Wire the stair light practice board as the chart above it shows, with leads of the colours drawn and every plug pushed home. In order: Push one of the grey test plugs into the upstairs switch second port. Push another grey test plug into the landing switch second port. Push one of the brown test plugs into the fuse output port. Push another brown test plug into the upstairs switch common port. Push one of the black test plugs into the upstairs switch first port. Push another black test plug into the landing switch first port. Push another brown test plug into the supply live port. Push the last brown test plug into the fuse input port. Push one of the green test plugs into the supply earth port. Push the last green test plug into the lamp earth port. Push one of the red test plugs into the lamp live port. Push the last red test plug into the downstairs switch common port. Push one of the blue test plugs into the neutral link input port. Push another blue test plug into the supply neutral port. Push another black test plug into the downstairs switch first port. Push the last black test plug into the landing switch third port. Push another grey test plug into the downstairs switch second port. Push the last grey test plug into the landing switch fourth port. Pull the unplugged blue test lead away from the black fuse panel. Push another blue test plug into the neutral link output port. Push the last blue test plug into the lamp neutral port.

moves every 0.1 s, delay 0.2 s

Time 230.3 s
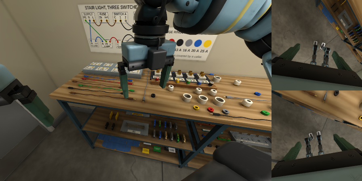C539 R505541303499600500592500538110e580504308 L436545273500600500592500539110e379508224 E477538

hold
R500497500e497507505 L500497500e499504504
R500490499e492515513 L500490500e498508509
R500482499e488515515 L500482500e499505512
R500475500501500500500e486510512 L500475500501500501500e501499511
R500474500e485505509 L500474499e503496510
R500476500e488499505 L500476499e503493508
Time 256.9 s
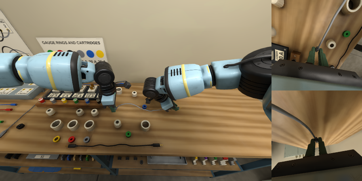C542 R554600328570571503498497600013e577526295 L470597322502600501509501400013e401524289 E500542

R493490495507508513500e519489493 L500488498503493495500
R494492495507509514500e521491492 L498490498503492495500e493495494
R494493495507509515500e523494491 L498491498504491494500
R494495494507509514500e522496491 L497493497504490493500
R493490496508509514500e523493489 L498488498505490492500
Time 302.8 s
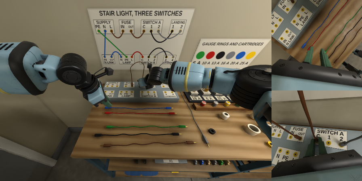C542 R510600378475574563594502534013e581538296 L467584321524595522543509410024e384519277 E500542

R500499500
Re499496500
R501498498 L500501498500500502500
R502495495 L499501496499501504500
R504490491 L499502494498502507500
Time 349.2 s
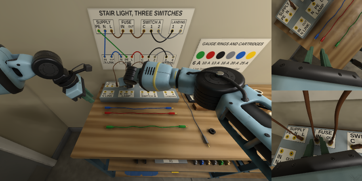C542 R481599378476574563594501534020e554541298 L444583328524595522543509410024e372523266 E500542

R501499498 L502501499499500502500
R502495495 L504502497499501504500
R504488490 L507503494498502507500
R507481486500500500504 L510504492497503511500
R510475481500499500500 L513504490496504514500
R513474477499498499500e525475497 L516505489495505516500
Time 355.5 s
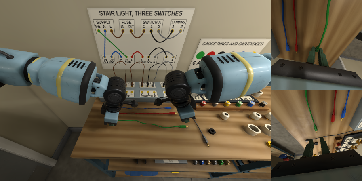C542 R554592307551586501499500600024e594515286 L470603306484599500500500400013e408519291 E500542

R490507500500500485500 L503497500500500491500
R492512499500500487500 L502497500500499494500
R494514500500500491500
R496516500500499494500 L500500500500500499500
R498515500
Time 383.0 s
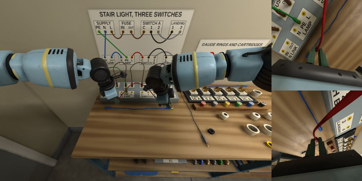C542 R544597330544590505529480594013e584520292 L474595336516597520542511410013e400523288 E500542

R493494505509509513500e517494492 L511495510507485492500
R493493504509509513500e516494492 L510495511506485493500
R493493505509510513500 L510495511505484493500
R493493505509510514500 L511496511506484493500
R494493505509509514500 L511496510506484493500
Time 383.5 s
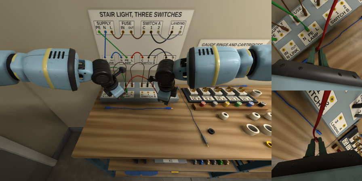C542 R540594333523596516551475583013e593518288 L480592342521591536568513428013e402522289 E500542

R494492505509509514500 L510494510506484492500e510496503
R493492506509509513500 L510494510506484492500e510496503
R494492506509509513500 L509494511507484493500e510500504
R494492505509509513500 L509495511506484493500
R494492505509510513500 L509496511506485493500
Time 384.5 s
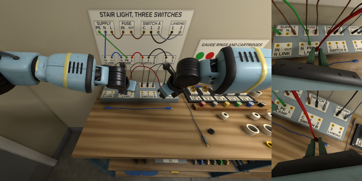C542 R534585339486587547585487550013e610522280 L490588354514575564597501477013e413525294 E500542

R495492505508508512500e508504495 L504514517
R497492504507507510500 L502511514
R498496503505505507500 L501509508
R498496502504503504500 L501504505
R499498501502502502500 L501502502
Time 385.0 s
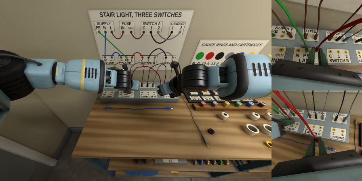C542 R531581341477575561593500536013e614525277 L492595363513573567598499482013e418530296 E500542

hold
hold
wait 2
L499502499
L499503498
L499504498
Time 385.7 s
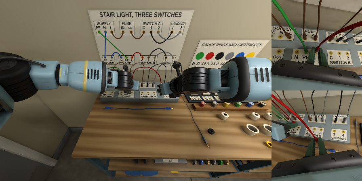C542 R531580342476573564594501534013e614526277 L492595364513573567598499482013e418531296 E500542

L499503499
L500503500
L500503500
L500504500
L500505500
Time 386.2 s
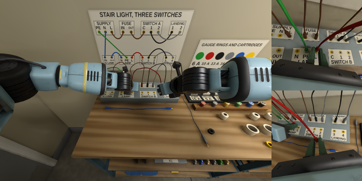C542 R531580342476573564594501534013e614526277 L492597363513573567598499482013e418532297 E500542

L500505500
L500505500
L500504500
hold
hold
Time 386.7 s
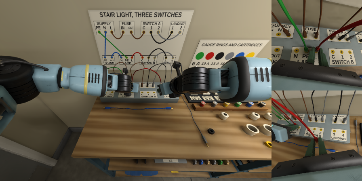C542 R531580342476573564594501534013e614526278 L492599363513573567598499482013e418533297 E500542

L500508500
L500513500499500500500
L500516500
L500515500
L500518501e505507502
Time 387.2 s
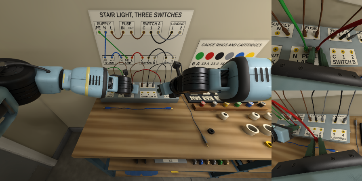C542 R531580342476573564594501534013e614526278 L492601363513572568598499482013e418535297 E500542

L500518501
hold
hold
L500511500
L500507500
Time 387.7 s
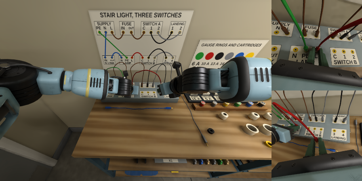C542 R531580342476573564594501534013e614526278 L492602364513572568598499482013e419535298 E500542

L500503500
L500500500
L500499500
hold
L500499500
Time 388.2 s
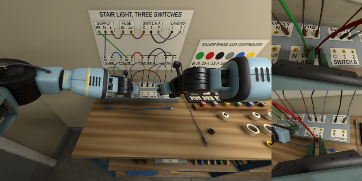C542 R531580342476573564594501534013e614526277 L492602363513573567598499482013e418534297 E500542

hold
L500499500500500500510
L500499500500500500507
hold
hold
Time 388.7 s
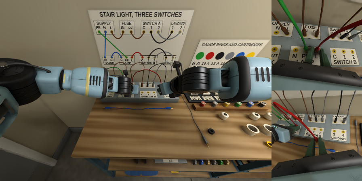C542 R531580342476573564594501534013e614526277 L492602363513573567598499482020e419534297 E500542

hold
L499498498
L499494495
L498488490
R499500500 L497482484500500500504e492484496
R496501502 L495476480499500500500
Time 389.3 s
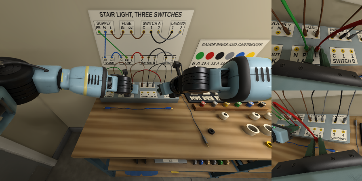C542 R531580342476573564594501534013e614526277 L492599361513573567598499482020e417533296 E500542

R492502506 L495473479499502501500
R485505511 L493476481498506503500
R478507516 L491482484497509504500
R473509520e471502520 L488489489496512505500
R470511523e469504520 L487495492495515506500
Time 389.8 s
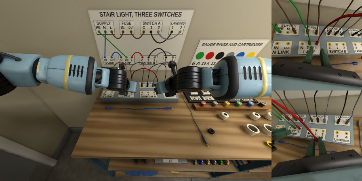C542 R525582346476573564594501534013e608527282 L488586351515576564597502475024e409523292 E500542

R473513524e470507518 L486499494494516506500
R478515524e473508515 L486500495494517507500
R484516522 L486500495494517507500
R489515519 L486500494494517507500
R493512514 L486499494494517507500e490497494
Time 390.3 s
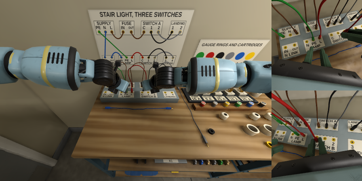C542 R512589358476574563594501534013e593530291 L481585347522584550584509447024e400519288 E500542

R496510510 L486500494494517507500e491496494
R498507507 L486499495494517507500
R499504504 L485500495495516507500
L488500495496514505500
L492500496497510504500
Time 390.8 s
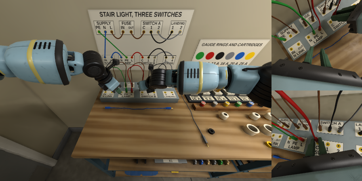C542 R510594364476573564594501534013e588534293 L473585344524591534563512423024e395519285 E500542

L495500498498505502500
hold
hold
hold
R500502499
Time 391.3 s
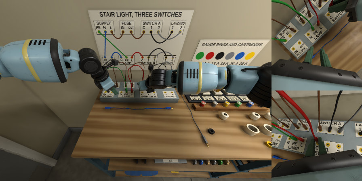C542 R510594364476573564594501534013e588534293 L470585343524593528555511417024e394520285 E500542

R500504498
R500506498
R500506499
R500506500
R500505500
R500505500
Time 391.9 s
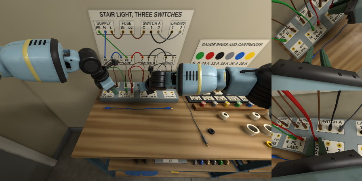C542 R510596363476573564594501534013e588536294 L471585343524593528555511417024e394520285 E500542

R500505500
R500504500
hold
R500502500500500500500
hold
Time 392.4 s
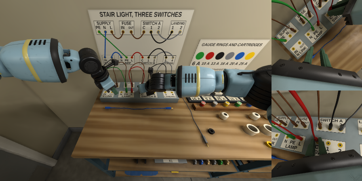C542 R509598363476573564594501534013e588537294 L471585343524593529555511417024e394520285 E500542

hold
R500507500
R500512500
R500515500
R500515500
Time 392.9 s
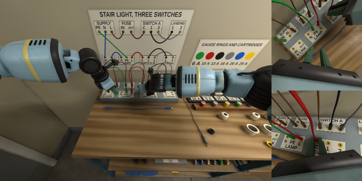C542 R510599363476573564594501534013e588538294 L471585343524593528555511417024e394520285 E500542

R500517500
R501515500
hold
hold
R501511500e497499501
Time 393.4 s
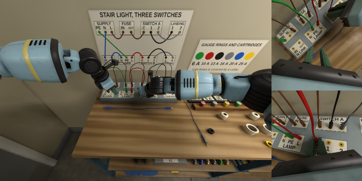C542 R509601364476571566594501534013e589540295 L471585343524593529555511417024e394520285 E500542

R500507500
R500503500
R500500500
R500499500
hold
